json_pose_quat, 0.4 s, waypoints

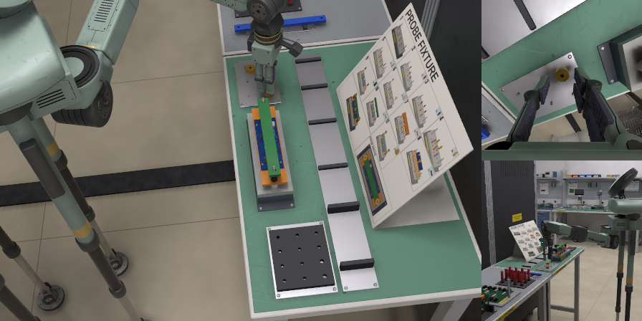R 675 -41 857, 0 0 -100, -75 -66 0, 38. Camera 201 -952 1918, 23 55 -81, 89 -45 -6
{"arm": {"position": [0.675, -0.041, 0.857], "rotation": [0.001, -0.912, 0.410, 0.001], "gripper": 0.038}}

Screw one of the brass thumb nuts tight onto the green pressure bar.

{"arm": {"position": [0.676, -0.041, 0.829], "rotation": [0.000, -0.912, 0.410, 0.001]}}
